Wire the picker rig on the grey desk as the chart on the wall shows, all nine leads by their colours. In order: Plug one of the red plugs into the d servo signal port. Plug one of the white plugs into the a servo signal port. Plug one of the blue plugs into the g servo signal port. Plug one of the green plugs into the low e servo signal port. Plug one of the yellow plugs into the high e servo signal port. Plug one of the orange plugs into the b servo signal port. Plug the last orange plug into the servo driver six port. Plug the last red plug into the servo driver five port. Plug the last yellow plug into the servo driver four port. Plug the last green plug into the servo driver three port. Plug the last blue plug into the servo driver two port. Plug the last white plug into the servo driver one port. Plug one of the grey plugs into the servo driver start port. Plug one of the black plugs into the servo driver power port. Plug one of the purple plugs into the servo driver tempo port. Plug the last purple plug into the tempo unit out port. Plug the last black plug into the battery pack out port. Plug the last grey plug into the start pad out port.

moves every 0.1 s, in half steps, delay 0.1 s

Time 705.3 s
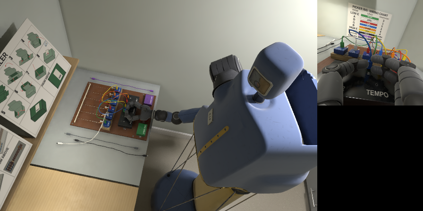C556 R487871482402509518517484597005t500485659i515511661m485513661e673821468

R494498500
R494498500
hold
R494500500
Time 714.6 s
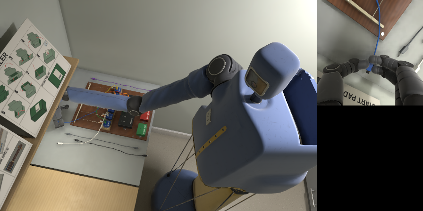C556 R381882458500600500535500406001t500486659i515505657m485514661e507808449

R501496499500500500500t500502499i500502502m500494497
hold
hold
R500504497501498501500
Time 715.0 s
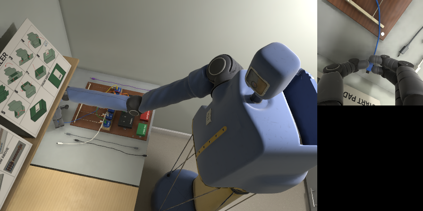C556 R380882458500600500535499406002t500486659i515507659m485514661e506807449

R500510497501496501500
R499512499500496500500
R499510499
R501508499500498500500
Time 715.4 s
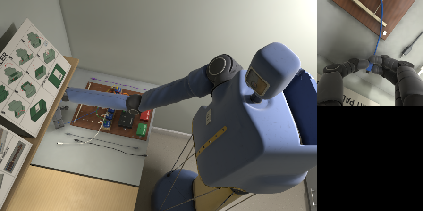C556 R380885458501600500537500407002t500486659i515507659m485514661e505806451

R503504497t500502499i500501500
R503502497
R503502497
R503502497
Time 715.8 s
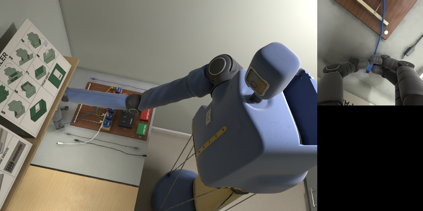C556 R380887458500600500538500408002t500486659i515508659m485514661e505806452

Rt500502499m500496498
Rt500501499m500499499
Rt500499500m500501500
Rt500498500i500503500m500503500
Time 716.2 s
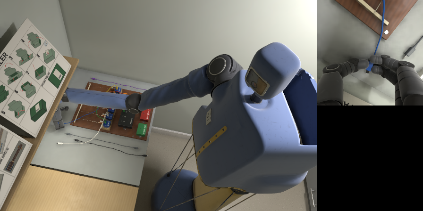C556 R380887458500600500538500408003t500485659i515508659m485514661e505806452

Rt500496500i500504501m500504500
Rt500495500i500506501m500505500
Rt500494500i500513502m500505500
Ri500514502m500503500
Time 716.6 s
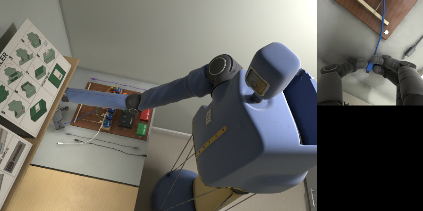C556 R380887458500600500538500408014t500480659i515514659m485519661e505806452

Rt500498499i500509501m500501499
Ri500502500
hold
hold
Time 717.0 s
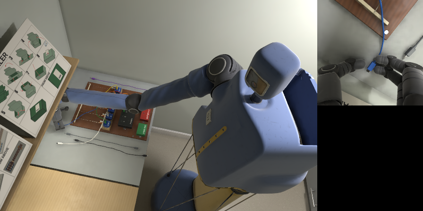C556 R380887458500600500538500408020t500478658i515521660m485520660e505806452

Ri500499500
R501498499
R501500499
R503500500
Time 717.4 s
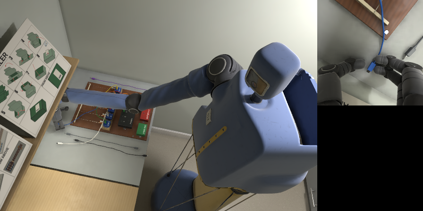C556 R380888458500600500538500408020t500478658i515521660m485520660e505806452

R504500498
Ri500499501
hold
hold
hold
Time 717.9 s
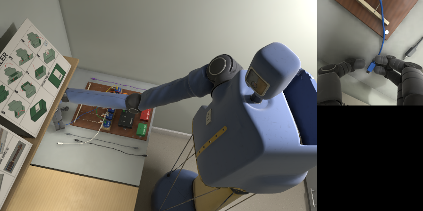C556 R380888458500600500538500408020t500478658i515520659m485520660e505806452

R501494499
R501488499500502500500
R498484496500514500500i500501501
R497482492501526501500
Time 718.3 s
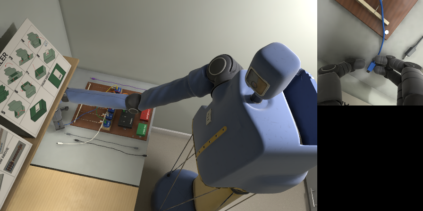C556 R379887458501600500536500407020t500478658i515520660m485520660e505806451

R497486489501530501500
R497492489501530501500
R498494493500518500500i500500499
R500496497500506500500
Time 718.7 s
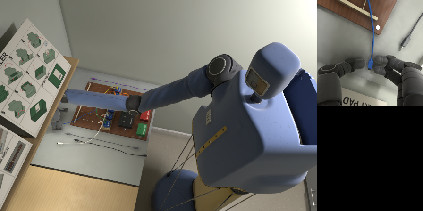C556 R378885456500600500516500401020t500478658i515520661m485520660e505807449

hold
hold
R504494498
hold
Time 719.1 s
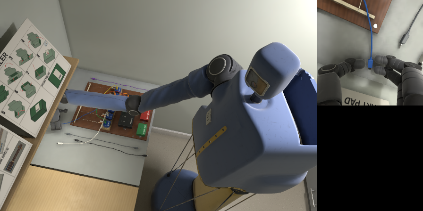C556 R378885456500600500515500401020t500478658i515520660m485520660e505807449

R503498497503494500500
R504504498508484497500
R504508498511480497500e486484512
R504508498508482497500
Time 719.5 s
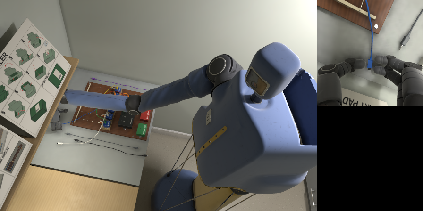C556 R378886456501600503520502402020t500478658i515520660m485520660e505806450

R506506497504488498500
hold
R503498497
hold
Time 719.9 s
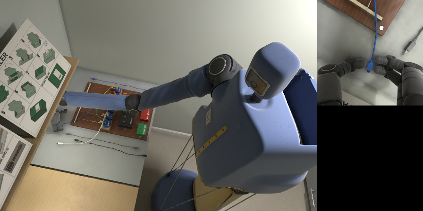C556 R379888456502600507529506405020t500478658i515520660m485520660e504805451

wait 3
R504496498
R507494498
hold
hold
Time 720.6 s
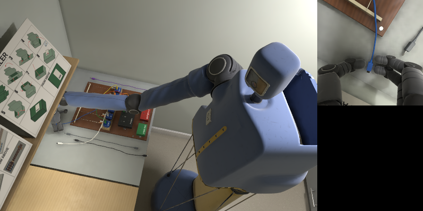C556 R379888456502600507529506405020t500478658i515520660m485520660e505806451

hold
R500498497
R497498497
R499498499
hold
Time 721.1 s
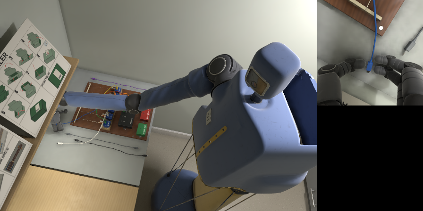C556 R378888456502600507529506405020t500478658i515520660m485520660e504805451

hold
hold
Rt500504500i500496500m500496500
Rt500505500m500495500
R503498497501500499500i500496500
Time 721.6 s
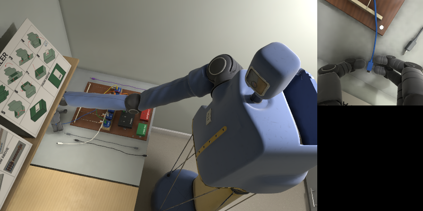C556 R378888456502600507529506405016t500480658i515518660m485518660e504805451

Rt500504500i500495500m500495500
Rt500503500
R503496500t500503500i500495500m500496500
Rt500498500i500495500m500501500
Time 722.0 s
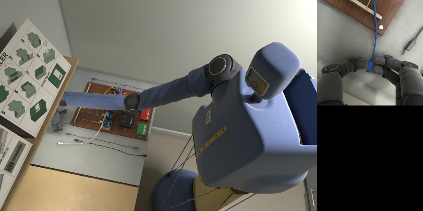C556 R378888456503600507529506405007t500484659i515513660m485514660e504804451

Ri500495500m500501500
Rt500502499i500499499m500499500
Rt500505498i500499498m500497499
hold
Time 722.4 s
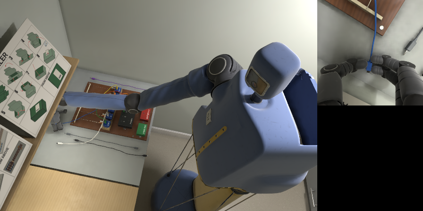C556 R378888456503600507529506405007t500482659i515510660m485514660e504804451

Rm500497499
hold
hold
Rm500497499
R503492497t500504498
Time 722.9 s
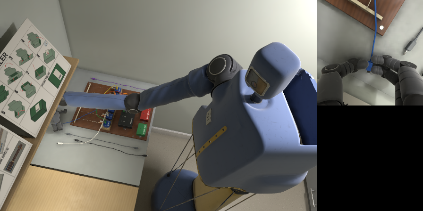C556 R378888456503600507529506405005t500484658i515512660m485513660e504804451

R503488497
R503482497
R501478499i500497499m500496499
R501476499
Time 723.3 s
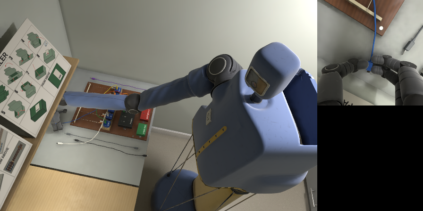C556 R379886456503600507529506405005t500485658i515512660m485513660e504805451

R503476497
R503484497t500505498m500496498
hold
R503496500i500496498
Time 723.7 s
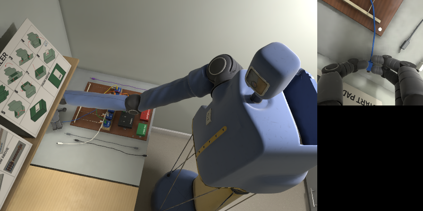C556 R378883456503600507529506405005t500485658i515512660m485513660e504805450

Rm500495498
R504492498500500503500
R511474502500500511500
R523454508501502523500
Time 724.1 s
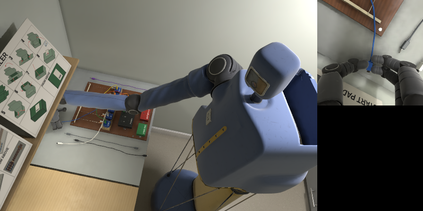C556 R379882456501600507529507405005t500485659i515512660m485513660e507808450

R534436513501506534500
R542426517500510541500
R548420522498518544500
R553420525496528545500
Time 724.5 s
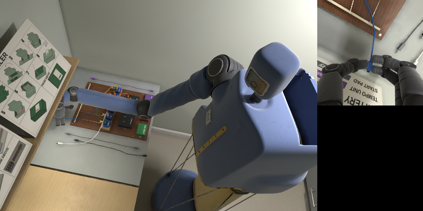C556 R385868460476597508521514403005t500485659i515512660m485513660e530825452

R556424525493536543500
R556430525492540541500
R555438523489540539500
R556444522485540537500
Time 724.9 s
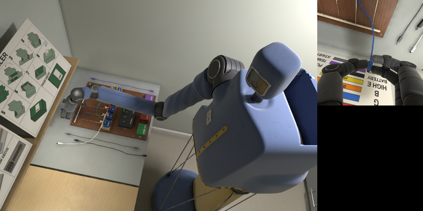C556 R396853465451586514491511401005t500485659i515512660m485513660e554834464

R557450520480540536500
R557456520476540535500
R557464520473540535500
R556468519472538534500
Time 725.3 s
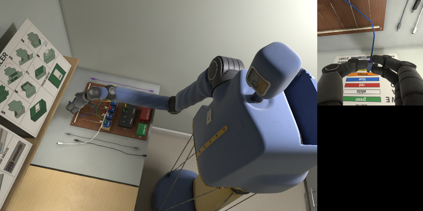C556 R406844470437576518465493406005t500485659i515512660m485513660e570836474

R556474516470538532500
R554480515469538531500
R553484513470538532500e578508501
R553484511472538534500e572508490
